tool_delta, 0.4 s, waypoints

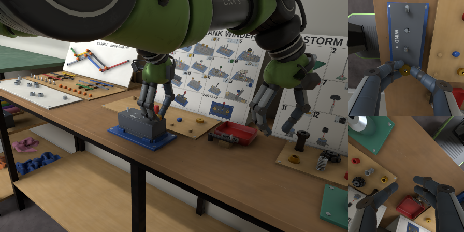R 223 193 453, 0 100 0, -99 0 -15, 31, tips 0 -25 145, 12 23 146, -12 23 146. L -33 227 571, -2 100 -1, 63 2 78, 12, tips 0 16 143, 12 -13 145, -12 -13 145. Base. Camera 302, 2 37 93, 100 -5 0

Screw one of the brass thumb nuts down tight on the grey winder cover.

R500500500t500500500i500500500m500500500 L499501499498499556488t500484493i500511495m500513495 B500500500
